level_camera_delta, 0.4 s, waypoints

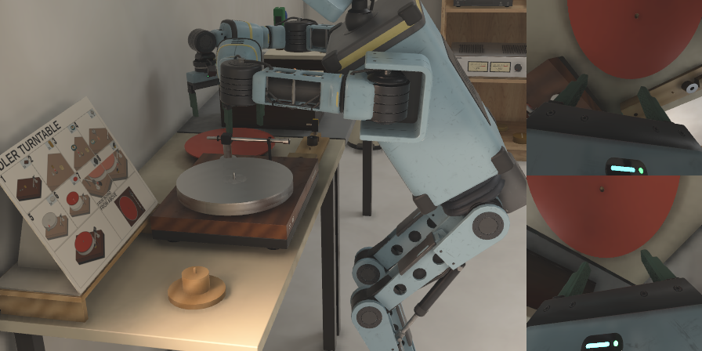R -195 747 2313, 5 100 -6, -85 1 -52, 90. L -84 727 2097, -4 100 7, 83 -1 55, 90. Base. Camera 856, -2 39 92, 100 5 0

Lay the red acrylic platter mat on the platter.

R497508501500500500500 L503525509500501501500 B500500500
